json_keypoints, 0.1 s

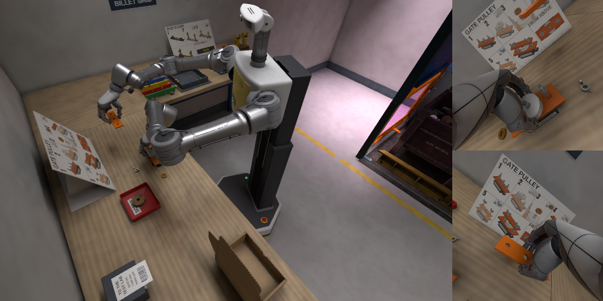R 722 -144 192, 0 1 -100, 93 36 0, 32, tips 14 24 134, 26 72 135, 7 73 135, -12 46 60. L 566 -14 61, 0 0 -100, -95 -30 0, 51, tips 13 -16 134, 27 -83 135, 7 -83 135, -11 -46 61. Base. Camera 461 879 938, -22 -66 -72, -96 27 4
{"right": {"points": [722.4, -144.9, 312.1, 697.8, -153.6, 192.1, 746.3, -134.9, 192.1], "thumb": [14.3, 24.3, 133.8], "index": [25.5, 72.2, 135.0], "middle": [7.4, 72.6, 135.2], "ring": [-11.6, 46.2, 60.0]}, "left": {"points": [566.1, -13.2, 180.8, 532.1, -24.4, 60.9, 599.6, -2.8, 60.7], "thumb": [12.9, -15.8, 134.1], "index": [26.6, -82.6, 135.3], "middle": [6.8, -83.3, 135.2], "ring": [-10.6, -46.5, 60.5]}, "base": [0.0, 0.0, 0.000]}

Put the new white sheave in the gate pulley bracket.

{"right": {"points": [722.2, -145.0, 313.2, 704.5, -151.0, 193.2, 739.1, -137.6, 193.2], "thumb": [6.3, 57.2, 122.8], "index": [23.5, 56.9, 130.1], "middle": [6.4, 57.7, 129.4], "ring": [-11.6, 46.1, 60.2]}, "left": {"points": [565.8, -13.1, 182.4, 532.2, -24.4, 62.4, 599.3, -2.9, 62.3], "thumb": [12.9, -14.9, 134.0], "index": [26.6, -83.6, 135.3], "middle": [6.8, -84.5, 135.2], "ring": [-10.6, -45.9, 60.6]}, "base": [0.1, 0.0, 0.000]}
